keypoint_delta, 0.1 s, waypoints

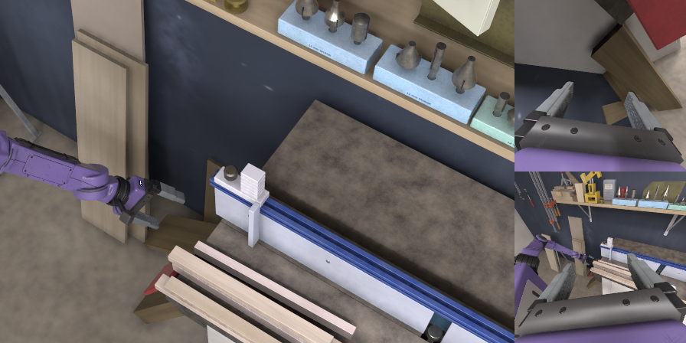R -115 978 308, 10 33 94, 99 -14 -5, 94. L -185 1631 954, 75 66 5, -63 74 -25, 94. Camera 2422, 2 84 55, 100 -2 0

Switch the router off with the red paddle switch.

R500500500 L500500501500500498500500498
